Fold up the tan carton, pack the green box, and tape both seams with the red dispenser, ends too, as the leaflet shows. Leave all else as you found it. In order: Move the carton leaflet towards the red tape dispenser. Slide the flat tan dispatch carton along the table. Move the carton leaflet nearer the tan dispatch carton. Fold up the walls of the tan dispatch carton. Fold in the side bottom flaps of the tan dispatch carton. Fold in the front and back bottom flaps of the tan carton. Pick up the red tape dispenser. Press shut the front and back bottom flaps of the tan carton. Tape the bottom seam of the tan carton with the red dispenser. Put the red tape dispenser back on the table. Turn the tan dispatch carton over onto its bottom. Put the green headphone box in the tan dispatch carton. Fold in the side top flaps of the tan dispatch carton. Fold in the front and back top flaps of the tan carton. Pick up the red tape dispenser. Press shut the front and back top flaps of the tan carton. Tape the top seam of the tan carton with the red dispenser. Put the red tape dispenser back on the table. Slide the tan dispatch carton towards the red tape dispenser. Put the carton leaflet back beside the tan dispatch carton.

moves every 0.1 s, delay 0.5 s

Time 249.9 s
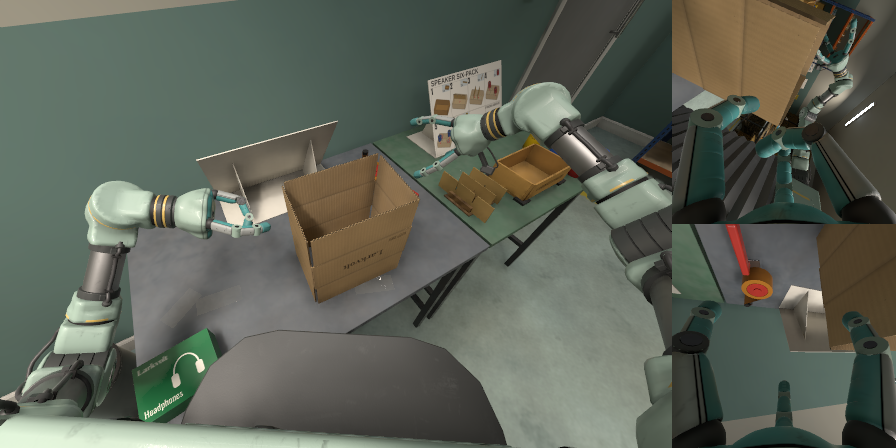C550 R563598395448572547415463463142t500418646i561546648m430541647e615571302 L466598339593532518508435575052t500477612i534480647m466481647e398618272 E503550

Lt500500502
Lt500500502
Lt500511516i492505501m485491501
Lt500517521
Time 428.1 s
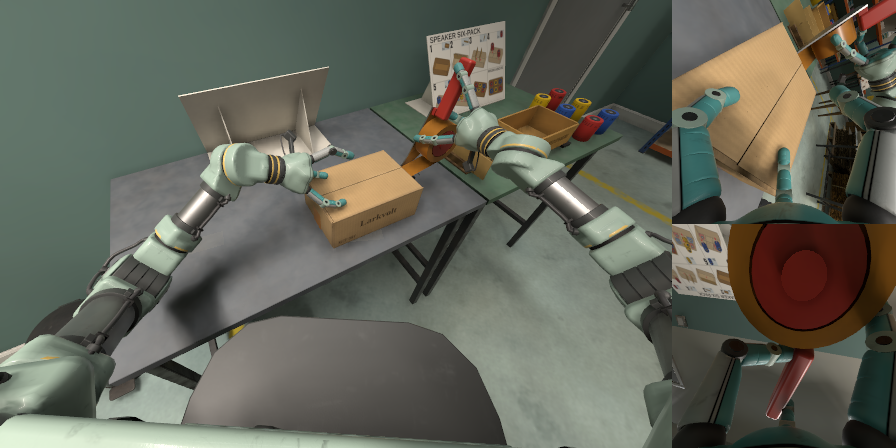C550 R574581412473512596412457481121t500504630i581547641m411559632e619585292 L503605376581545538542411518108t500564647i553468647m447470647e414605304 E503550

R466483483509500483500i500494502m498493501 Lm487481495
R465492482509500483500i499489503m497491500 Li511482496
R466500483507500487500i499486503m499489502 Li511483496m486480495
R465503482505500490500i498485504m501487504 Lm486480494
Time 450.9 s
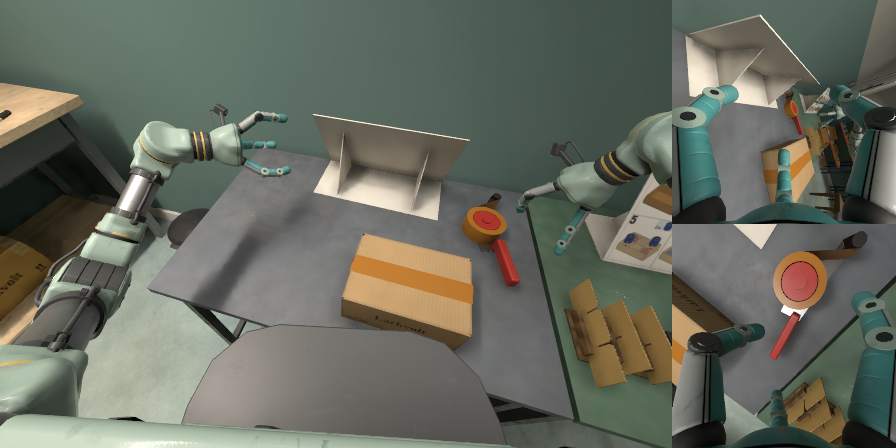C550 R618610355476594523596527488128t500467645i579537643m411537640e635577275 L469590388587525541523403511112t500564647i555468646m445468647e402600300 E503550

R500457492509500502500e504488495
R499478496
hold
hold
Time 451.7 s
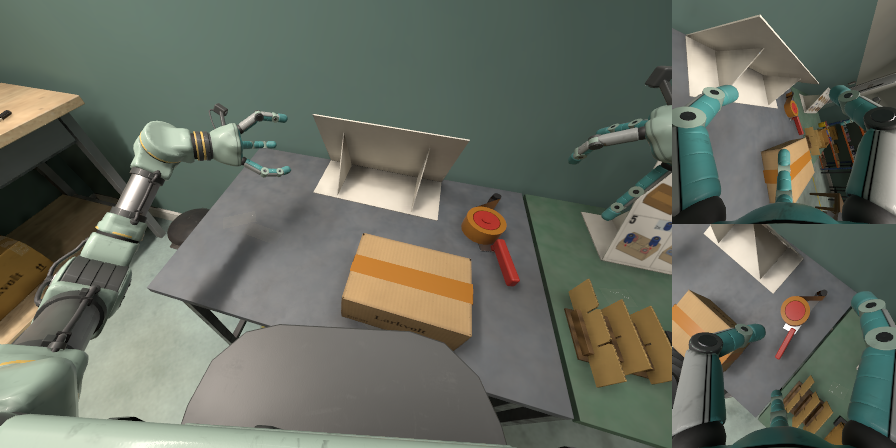C550 R619574350472584547594534496128t500468645i579537643m411537640e643564264 L469590389587525541523403511112t500564647i555468646m445468647e402600300 E503550

L532536453500520508500
L532536453499521507500
L532536453500521507500
L532537454499521507500
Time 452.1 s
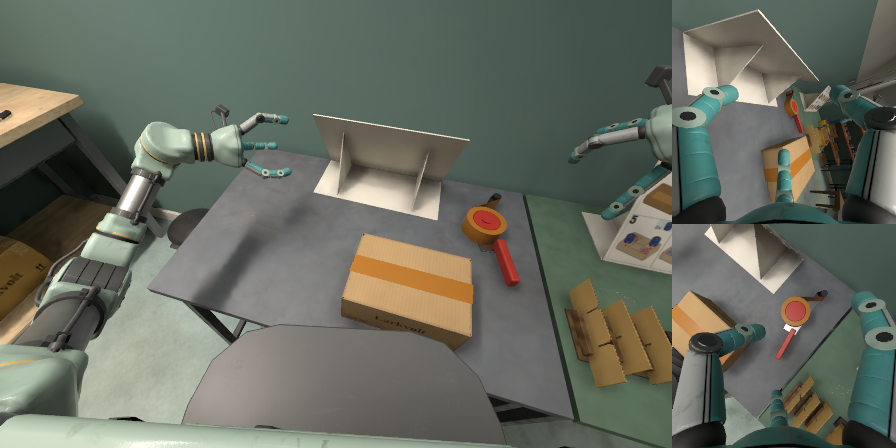C550 R619574350472584547594534496128t500468645i579537643m411537640e643564264 L471592386589527538525404510112t500564647i555468646m445468647e402600300 E503550

L533537453499521508500
L533536453499521508500
L533536453500520508500
L533536454500520507500e520509506
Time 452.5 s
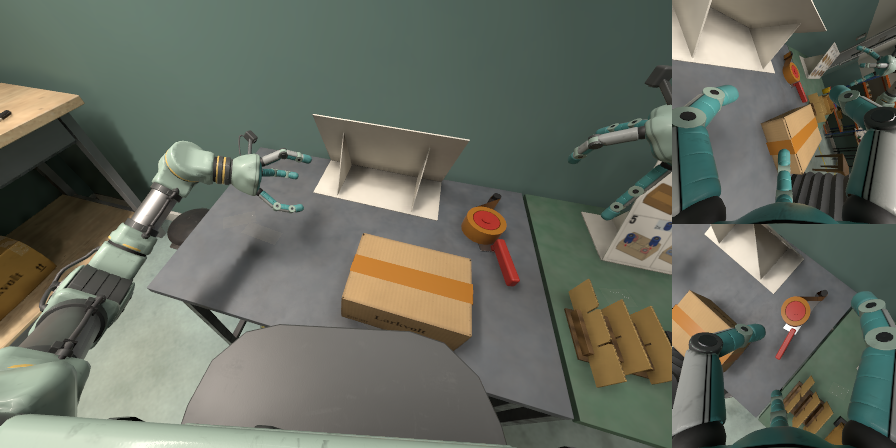C550 R619574350472584547594534496128t500468645i579537643m411537640e643564264 L482605370592535516535406503112t500564647i555468646m445468647e402603297 E503550

L531534456500519507500e522509506
L521523469499514505500
L509511484
L501501495
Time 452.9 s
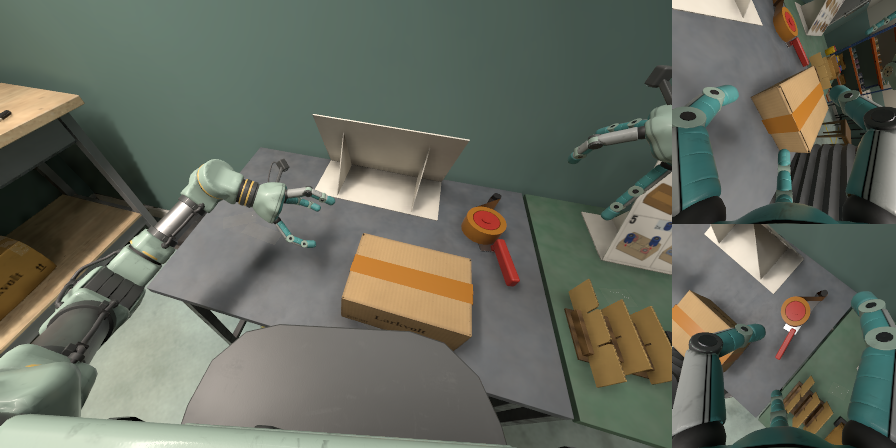C550 R619574350472584547594534496128t500468645i579537643m411537640e643564264 L494619353590543493543410494112t500564647i555468646m445468647e405605297 E503550

hold
hold
hold
hold
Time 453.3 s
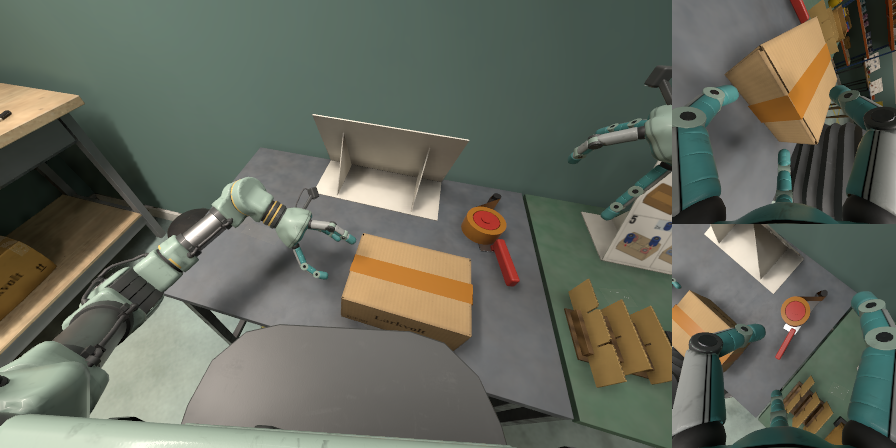C550 R619575350472584547594534496128t500468645i579537643m411537640e643564264 L503630339583550475548413485112t500564647i555468646m445468647e411609299 E503550

L499499500
L498499500
hold
L498499499
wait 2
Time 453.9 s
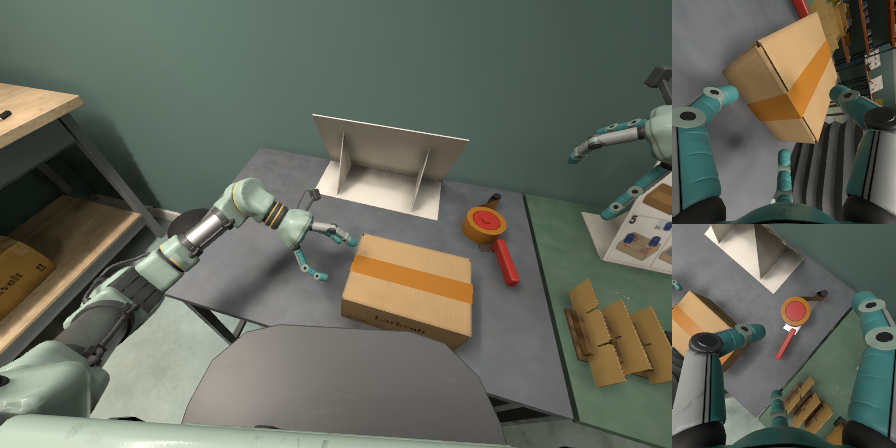C550 R619575350472584547594534496128t500468645i579537643m411537640e643564264 L503630339583550474548413485112t500564647i555468646m445468647e411608299 E503550

L508505496
L517511493
L524513491
L523511492
L520506493
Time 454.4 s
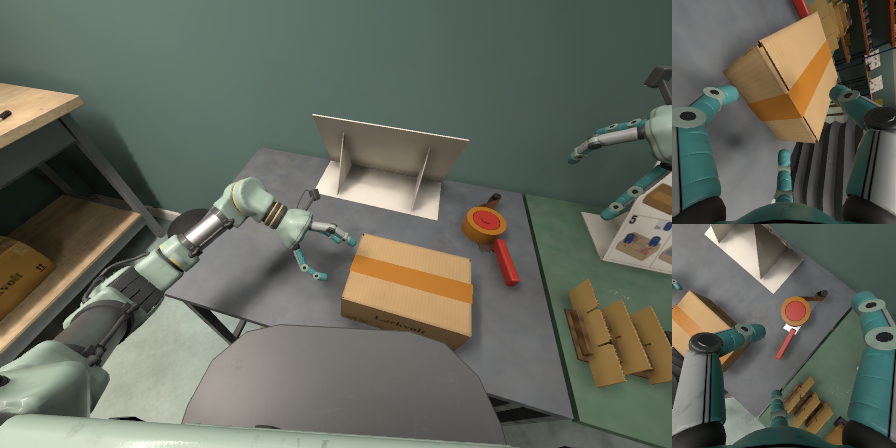C550 R619575350472584547594534496128t500468645i579537643m411537640e643564264 L503630339583550474548413485112t500564647i555468646m445468647e411608299 E503550

L519503492
L524500489
L531499485
L538498481
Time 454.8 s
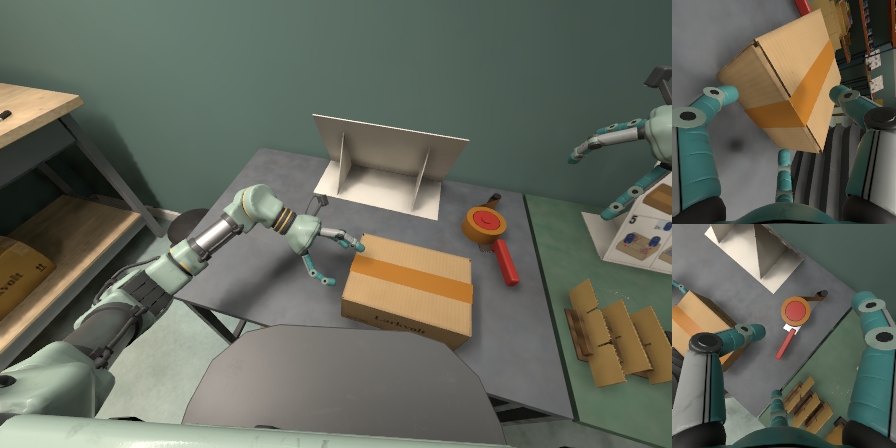C550 R619575350472584547594534496128t500468645i579537643m411537640e643564264 L509634337583550474548413485112t500564647i555468646m445468647e414611299 E503550

L540498480
L540498480m501501500e529511499
L539498481i499500501e530511499
L538498481
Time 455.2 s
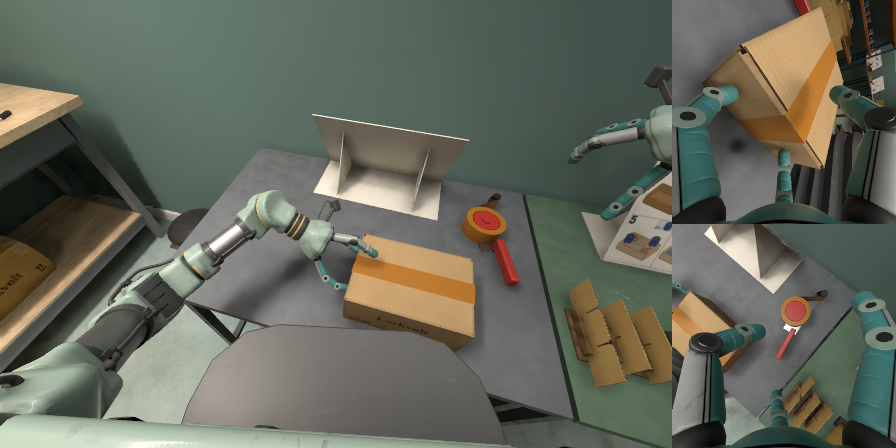C550 R619575350472584547594534496128t500468645i579537643m411537640e643564264 L517635335583550474548413485112t500564647i556468646m444468647e419613299 E503550

L538498481i498501501
L538499481
L537499482
L531499484
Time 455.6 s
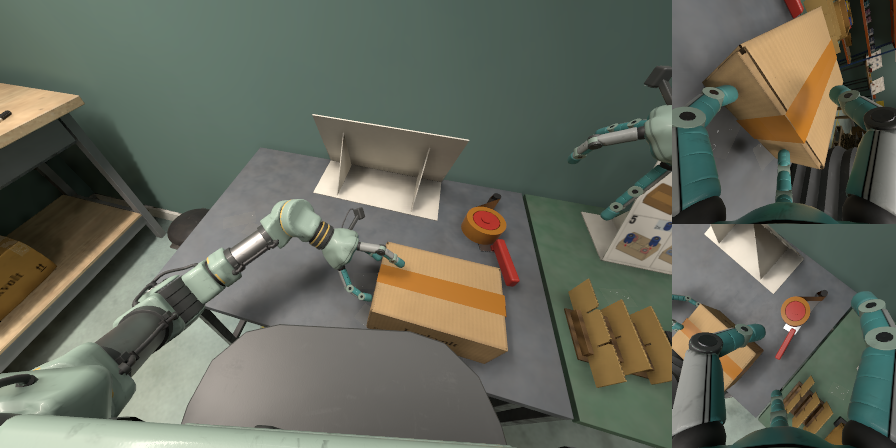C550 R619575350472584547594534496128t500468645i579537643m411537640e643564264 L531635328583550474548413485112t500564647i556468646m445468647e427616299 E503550

L521498488
L499496497
L476492505i499502499
L458488512i499501499e469493502
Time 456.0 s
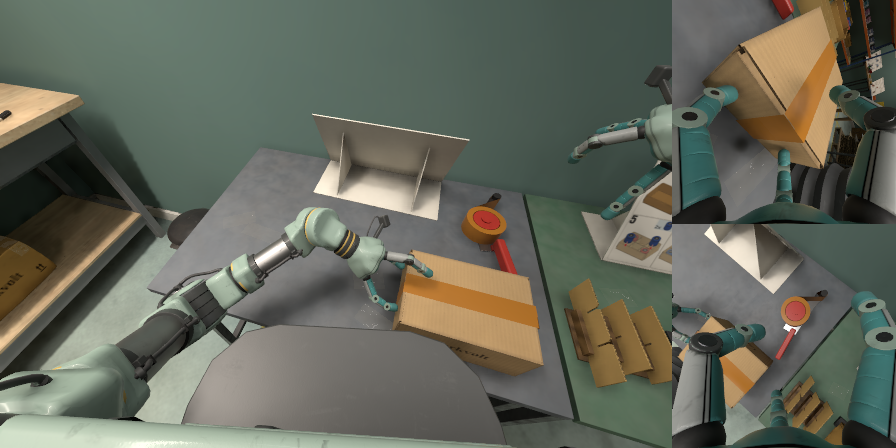C550 R619574350472584547594534496128t500468645i579537643m411537640e643564264 L544635322583550474548413485112t500564647i555468647m445468647e437619299 E503550

L449483516i501500499e463490503
L444478518i501499500e460486504
L441473520e457481506
L438470521e456478506
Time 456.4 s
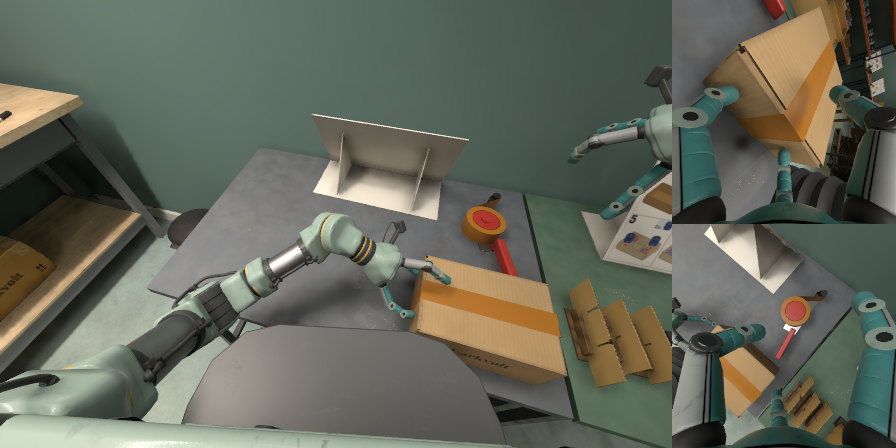C550 R619574350472584547594534496128t500468645i579537643m411537640e642564264 L550635319583550474548413485111t500564647i554468647m445468647e443620298 E503550

L437469522
L437470521
L437470521
L438470521
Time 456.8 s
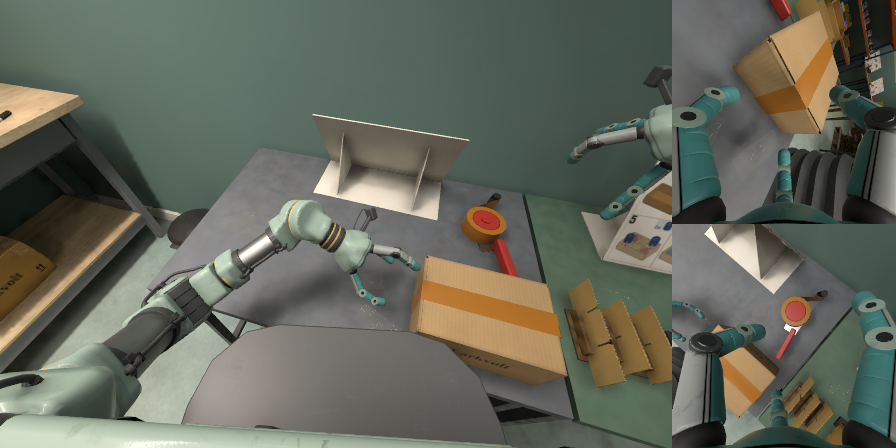C550 R619574350472584547594534496128t500468645i579537643m411537640e643564264 L532629325583550474548413486110t500564647i555469646m445469647e431617299 E503550

L437469522
L437470521
L441471520e473472500
L459480513
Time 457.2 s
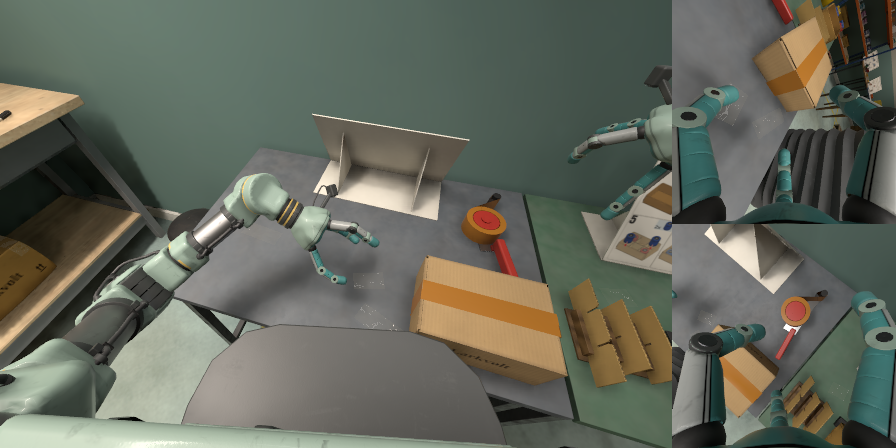C550 R619574350472584547594534496128t500468645i579537643m411537640e643564264 L511619333583550475548413485111t500564647i555468646m445469647e415609300 E503550

L479489506
hold
hold
L500499499
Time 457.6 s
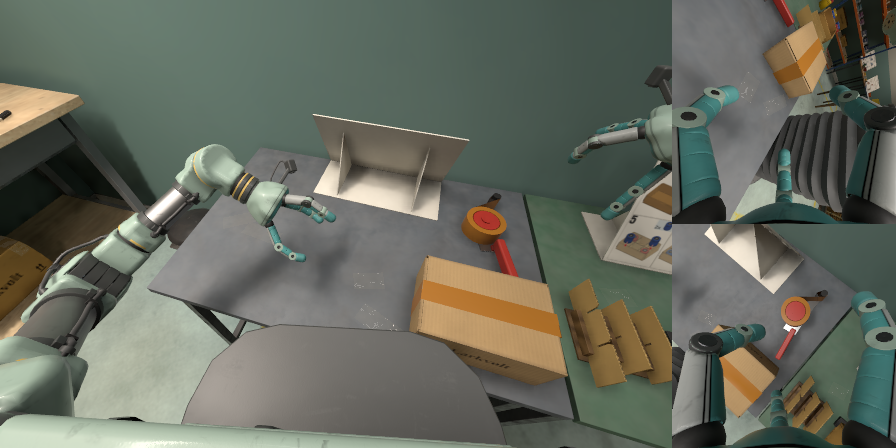C550 R619574350472584547594534496128t500468645i579537643m411537640e643564264 L489609340583550474548413485111t500564647i555468646m445469647e401599300 E503550

E497500
E481499
E452498
E418496
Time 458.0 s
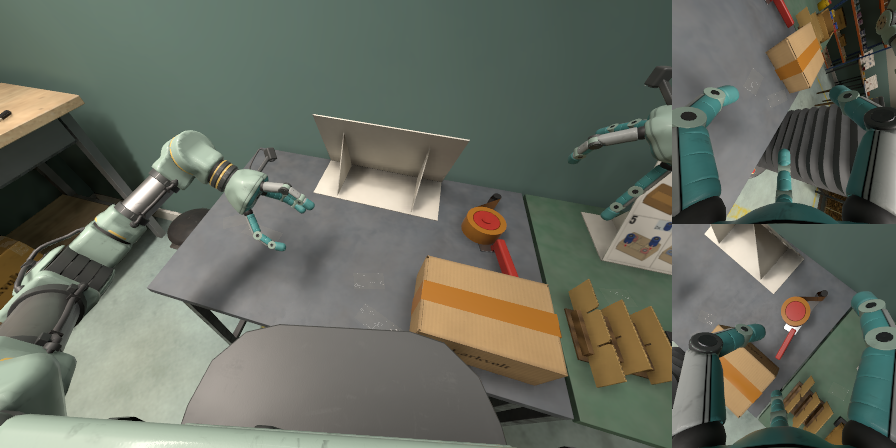C550 R619575350472584547594534496128t500468645i579537643m411537640e643564264 L482605343583550474548413485111t500564647i555468646m445469647e397594300 E503550

E390495
E378494
E384494
E409496
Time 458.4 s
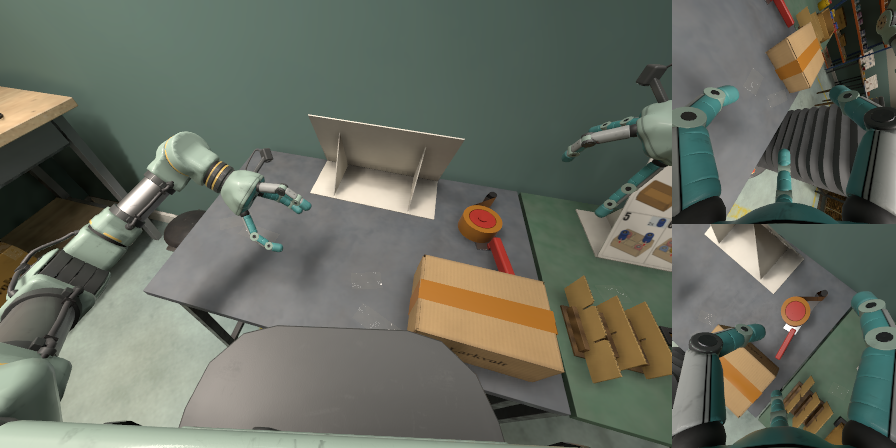C550 R615575354470584546594534499128t500468645i579537643m411537640e642564268 L478605342584550477548413487111t500564647i555468646m445469647e395594297 E501550

E444497
hold
hold
hold
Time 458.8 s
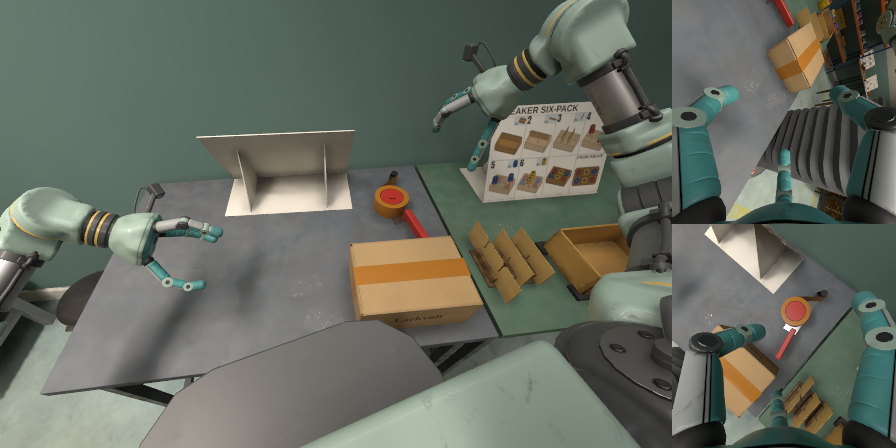C549 R554575389454584530586534538128t500468645i579537643m411537640e614564322 L435606321586550514549413508111t500564647i555468646m445469647e378594245 E477549

hold
hold
hold
R500497498 L500498498
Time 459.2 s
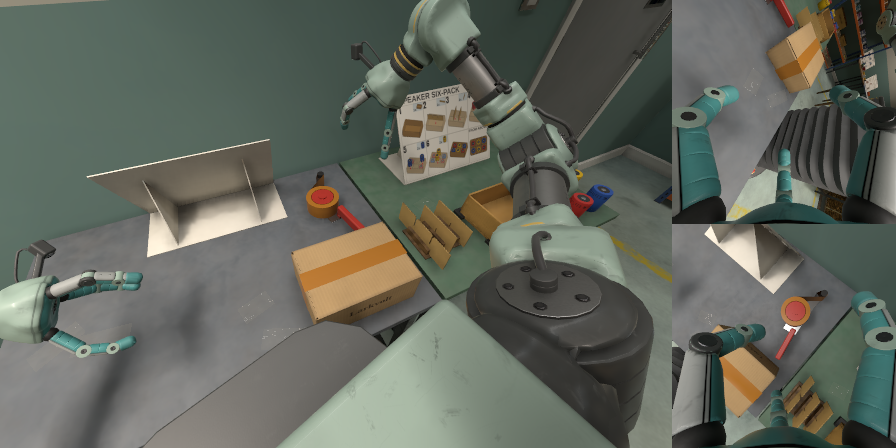C548 R514575397448584517574534558128t500468645i579537643m411537640e588564347 L415606301579550535546413520111t500564647i555468646m445469647e378594213 E462548

R500493498e497496502 L500494498e500495502
R500486498e497489502 L500486498e500487502
R501478499e497481501 L500477499e500478502
R501470499e496474502 L500470499e500472503
R500465498e495470503 L500465499e499469503
R500466498e495471503 L500467498e499470503
R500470498e496473502 L500470498e500472502
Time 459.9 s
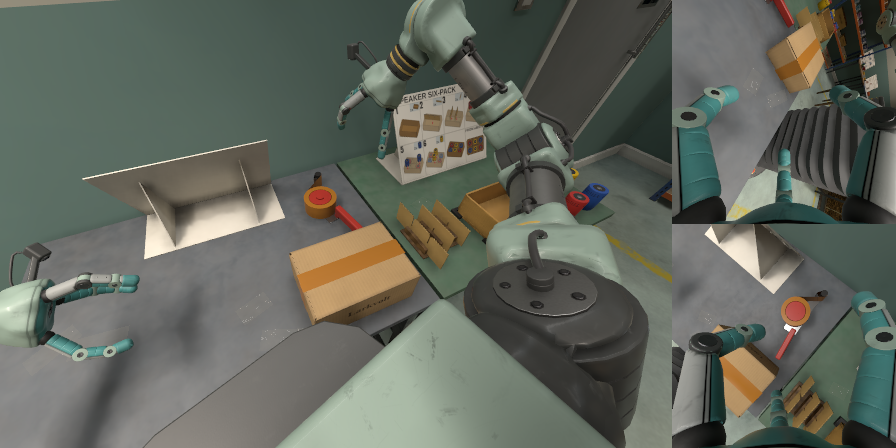C548 R513575396448584517573534559128t500468645i579537643m411537640e588564347 L414606301579550535546413521111t500564647i555468646m445469647e379594213 E462548

R500472499e497474501 L500473498e500473502
R500473498e497475501 L500473499e501474502
R500473498e497474501 L500473499e500473502
R500473498e497475501 L500473499e500474502
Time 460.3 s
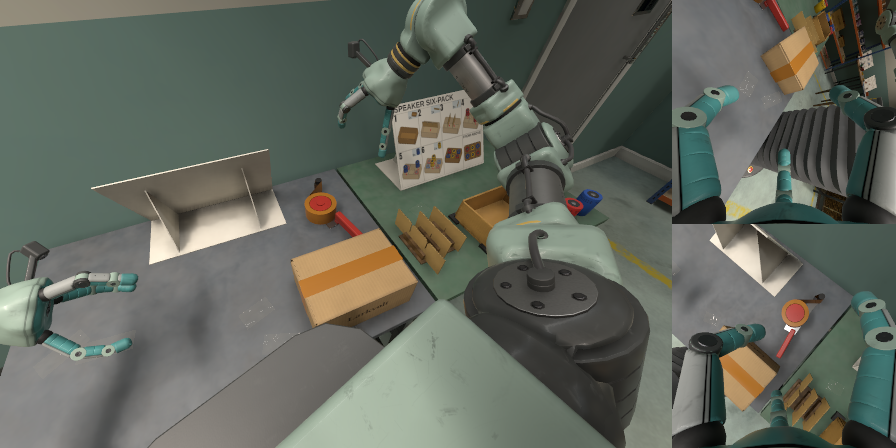C548 R513574397448584517573534559128t500468645i579537643m411537640e587564347 L414605301579550535546413520111t500564647i555468646m445469647e378594213 E462548

R500474498e497476502 L500475498e500475502
R500476498e497478501 L500477498e501477502
R500481498e498480500 L500481498e502478501
R500488499
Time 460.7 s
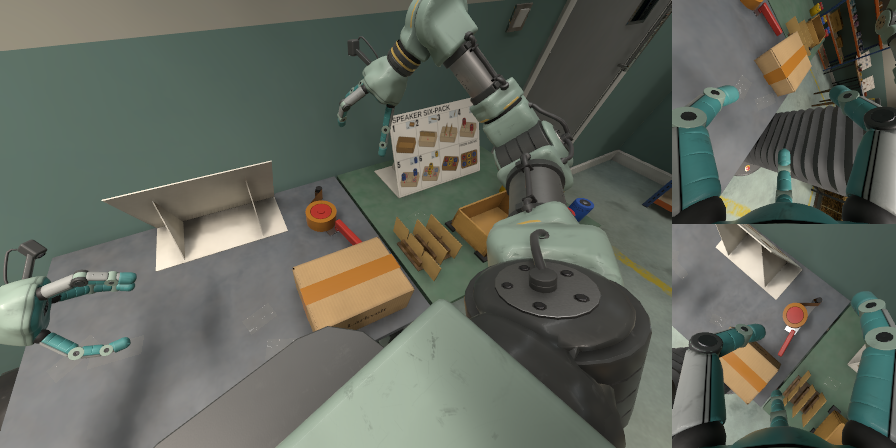C548 R513573397448584517573534559128t500468645i579537643m411537640e587563348 L414604301579550535546413520111t500564647i555468646m445469647e378594213 E462548

R500494499
hold
hold
L500497499
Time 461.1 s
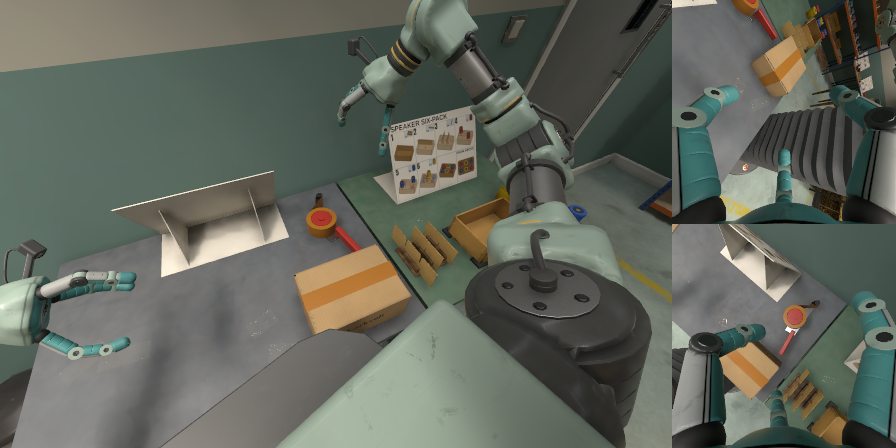C548 R513573396448584517573534559128t500468645i579537643m411537640e587563347 L414604301579550535546413520111t500564647i555468646m445469647e378594213 E462548

hold
hold
B499499504
B497496512
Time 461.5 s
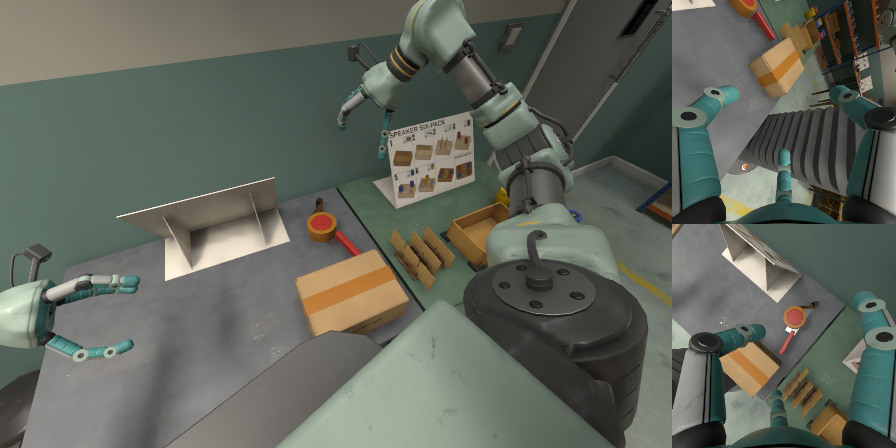C548 R513575397448584517573534559128t500468645i579537643m411537640e588565347 L414606301579550535546413520111t500564647i555468646m445469647e379595212 E462548

B495493523
B492490534
B490487545
B488484554
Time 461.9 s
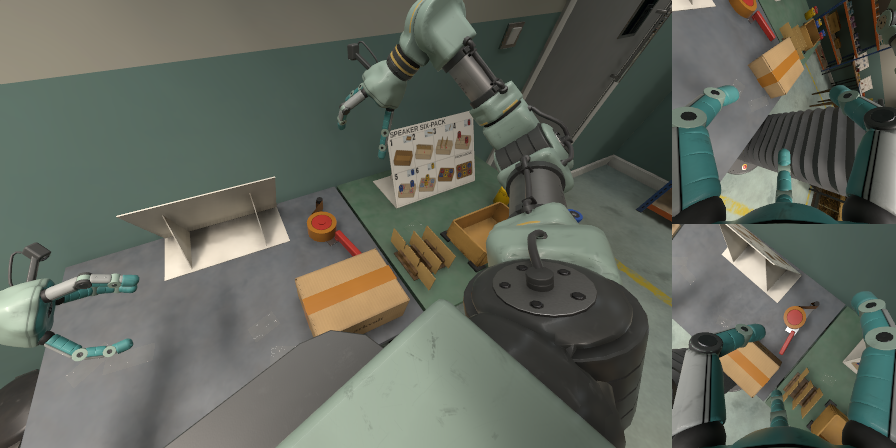C548 R513575397448584517573534559128t500468645i579537643m411537640e588564347 L414606301579550535546413520111t500564647i555468646m445469647e379594212 E462548

B487481563
B485479570
B484477576
B483475580
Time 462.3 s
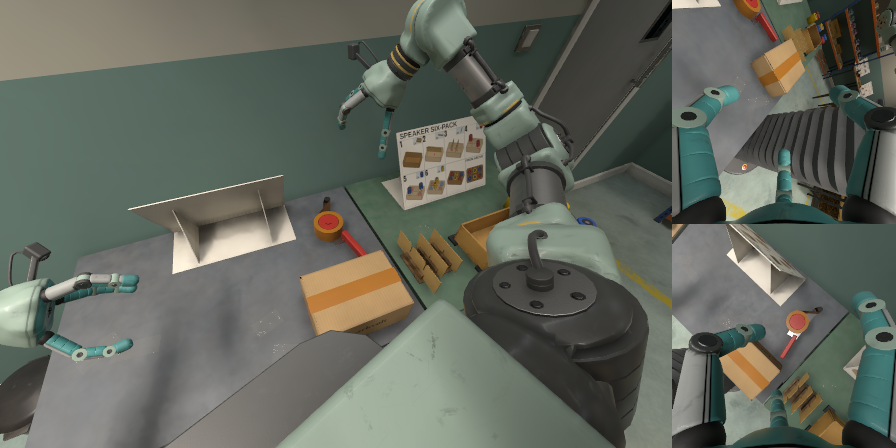C548 R513575396448584517573534559128t500468645i579537643m411537640e588564347 L415606301579550535545413520111t500564647i555468646m445469647e379594212 E462548

B483474583
B482474585
B482474585
B483474584
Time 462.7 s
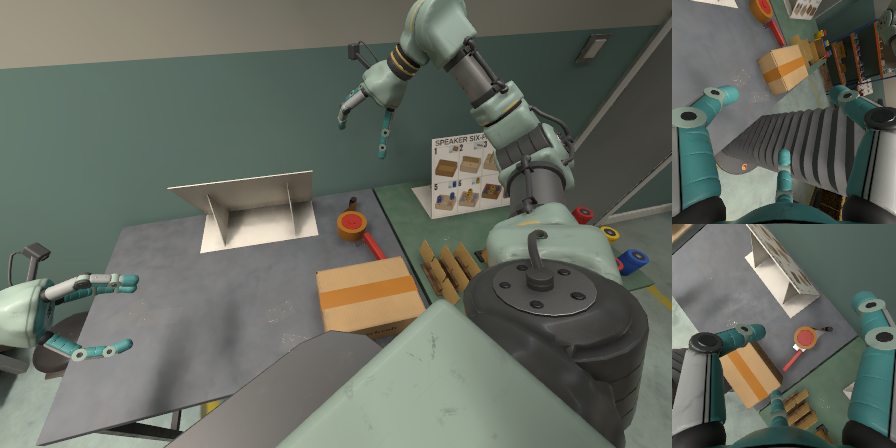C548 R513575397448584517573534559128t500468645i579537643m411537640e588564347 L414606301579550535545413520111t500564647i555468646m445469647e379594213 E462548

B484475581
B484477577
B485479571
B486481564
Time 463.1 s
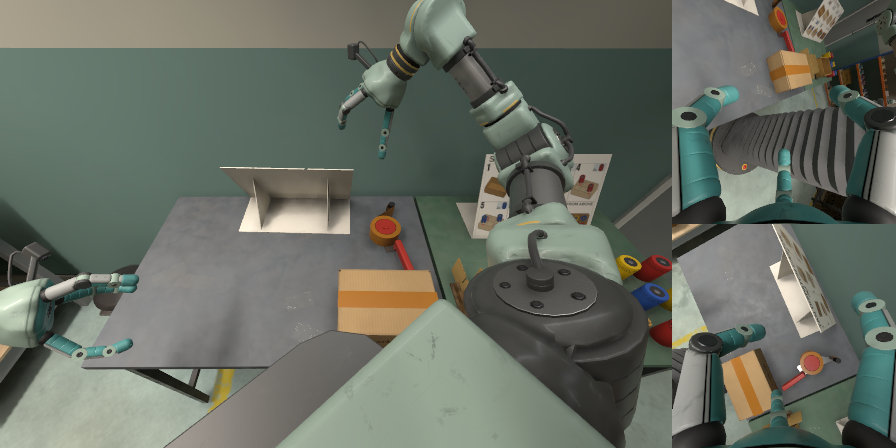C548 R513575397448584517573534559128t500468645i579537643m411537640e588564347 L414606301579550535546413520111t500564647i555468646m445469647e379594213 E462548

B488483555
B490486546
B492489536
B494493526
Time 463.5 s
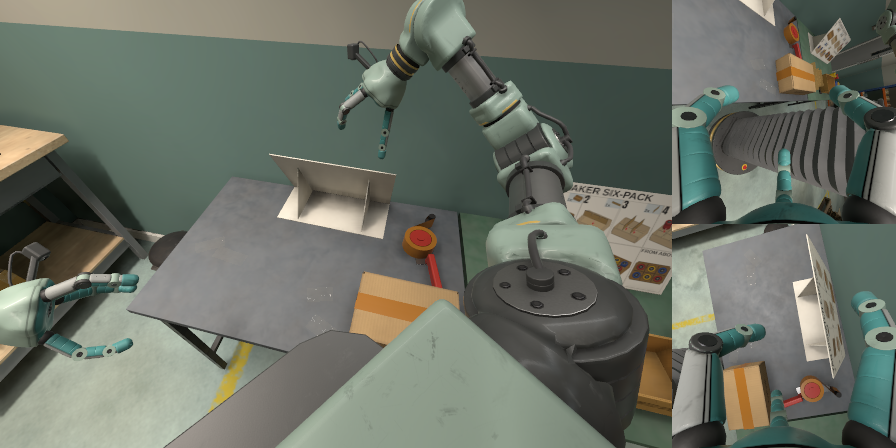C548 R513575397448584517573534559128t500468645i579537643m411537640e587564347 L414606301579550535545413520111t500564647i555468646m445469647e378594213 E462548

B497496515
hold
hold
hold
